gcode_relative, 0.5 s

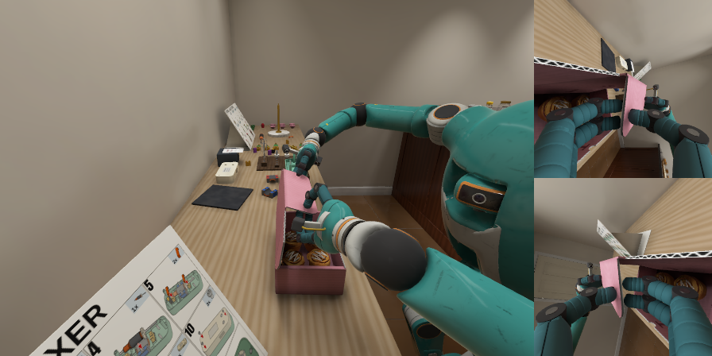R 551 -79 207, 34 91 -25, 25 -34 -91, 7, tips 0 -16 129, 12 8 131, -12 8 131. L 549 84 207, 36 -90 -25, -24 -34 91, 6, tips 0 15 128, 12 -9 132, -12 -9 131. Base. Camera 605 532 479, 4 -91 -40, -100 -3 -3

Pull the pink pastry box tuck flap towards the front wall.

T1 G91 G1 X-14.9 Y-42.3 Z22.6 A6.0 B14.2 C2.3 S40.1
T1 M100 (thumb) 0.0 -18.0 2.1
T1 M100 (index) 0.0 14.0 -1.2
T1 M100 (middle) 0.0 13.0 -0.2
T2 G91 G1 X-14.8 Y42.2 Z22.6 A-6.3 B14.2 C-2.4 S38.9
T2 M100 (thumb) 0.0 16.0 1.4
T2 M100 (index) 0.0 -13.0 -1.1
T2 M100 (middle) 0.0 -11.8 -1.2
